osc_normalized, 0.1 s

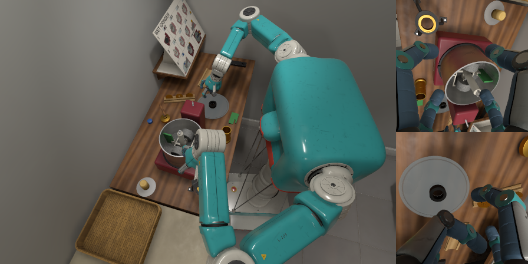R 367 -318 1033, 28 -3 -96, 66 -72 21, 18, tips 0 24 85, 23 0 123, 0 55 124, -23 0 123. L 413 150 1200, 29 -10 -95, 74 65 16, 73, tips 0 43 123, 43 0 123, 0 -43 123, -43 0 123. Base. Camera 343 433 1885, 7 -52 -85, -100 -5 -5

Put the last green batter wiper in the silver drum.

[-0.079, 0.011, -0.121, 0.014, 0.015, -0.044, 0.70, 0.000, 0.000, 0.000, 0.000, 0.000, 0.000, 0.000, 0.000, 0.000, 0.000, 0.000, 0.000, 0.000, 0.000, 0.000, 0.000, 0.000, 0.000, -0.15, 0.000, 0.000, 0.000, 0.000, 0.000, 0.000, 0.000, 0.000, 0.000, 0.000, 0.000, 0.000, 0.000, 0.000, 0.000]
